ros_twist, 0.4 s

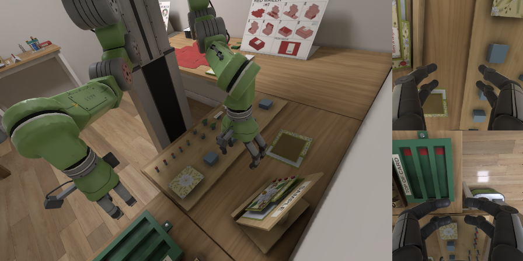R 388 -455 910, 0 3 -100, -100 -1 0, 22, tips 18 -19 131, 18 19 130, -18 19 131, -18 -19 130. L 512 -132 863, 0 0 -100, -100 -6 0, 78, tips 18 47 147, 18 -47 147, -18 -47 147, -18 47 147. Base. Camera 731 -429 1312, -60 43 -67, 70 69 -18

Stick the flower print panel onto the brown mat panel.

right_twist: {linear: {x: 0.000, y: 0.000, z: 0.000}, angular: {x: 0.00, y: 0.00, z: 0.00}}
right_gripper: {position: 0.022}
right_thumb: {thumb_x: 0.000, thumb_y: 0.000, thumb_z: 0.000}
right_index: {index_x: 0.000, index_y: 0.000, index_z: 0.000}
right_middle: {middle_x: 0.000, middle_y: 0.000, middle_z: 0.000}
right_ring: {ring_x: 0.000, ring_y: 0.000, ring_z: 0.000}
left_twist: {linear: {x: -0.110, y: -0.208, z: 0.021}, angular: {x: 0.00, y: -0.01, z: -0.06}}
left_gripper: {position: 0.078}
left_thumb: {thumb_x: 0.000, thumb_y: 0.000, thumb_z: 0.000}
left_index: {index_x: 0.000, index_y: 0.000, index_z: 0.000}
left_middle: {middle_x: 0.000, middle_y: 0.000, middle_z: 0.000}
left_ring: {ring_x: 0.000, ring_y: 0.000, ring_z: 0.000}
cmd_vel: {linear: {x: 0.000, y: 0.000}, angular: {z: 0.000}}
